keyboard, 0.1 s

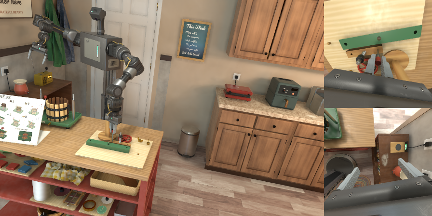R -1009 521 1989, -26 94 -22, -96 -27 -1, 110. L -233 788 1402, 0 100 0, -85 0 53, 16. Base. Camera 908, 5 38 92, 99 -13 0

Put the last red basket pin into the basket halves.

L> a7 r24 w2 k1 e1 x16
